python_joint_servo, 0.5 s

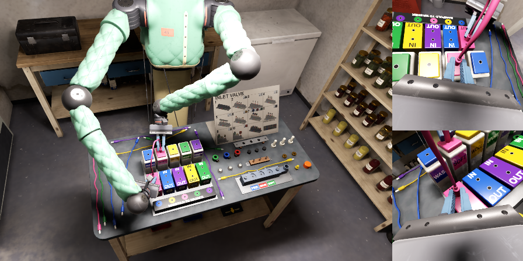R joints 76 26 -110 60 -42 100 -133, 777 -160 84, -81 29 -51, 34 94 0, 13. L joints 100 1 -136 119 -151 77 139, 641 -113 143, 75 -7 -65, -8 -100 1, 13. Torso joints 865. Base. Camera 1425 -118 1210, -64 14 -76, 13 99 8
right.servo_j([1.333, 0.448, -1.927, 1.051, -0.733, 1.742, -2.314])
right.gripper.move(0.013)
left.servo_j([1.749, 0.017, -2.370, 2.070, -2.628, 1.343, 2.425])
left.gripper.move(0.013)
torso.move(0.865)
base.move(0.000, 0.000, 0.000)

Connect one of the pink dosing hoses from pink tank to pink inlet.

right.servo_j([1.329, 0.441, -1.927, 1.034, -0.727, 1.757, -2.315])
right.gripper.move(0.023)
left.servo_j([1.749, 0.018, -2.369, 2.066, -2.624, 1.337, 2.420])
left.gripper.move(0.028)
